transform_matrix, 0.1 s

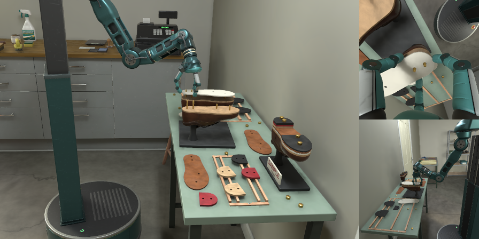R 446 -263 186, -2 0 -100, -20 98 0, 71, tips 0 -47 152, 36 21 152, -38 22 152. Base. Camera -99 -1633 657, 32 87 -39, 94 -33 3
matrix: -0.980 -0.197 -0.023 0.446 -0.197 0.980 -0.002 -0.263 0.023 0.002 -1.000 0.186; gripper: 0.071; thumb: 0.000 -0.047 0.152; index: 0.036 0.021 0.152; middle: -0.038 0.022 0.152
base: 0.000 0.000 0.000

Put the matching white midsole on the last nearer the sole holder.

matrix: -0.980 -0.197 -0.021 0.446 -0.197 0.980 -0.003 -0.263 0.021 0.001 -1.000 0.175; gripper: 0.056; thumb: -0.001 -0.029 0.148; index: 0.028 0.010 0.150; middle: -0.021 0.002 0.146
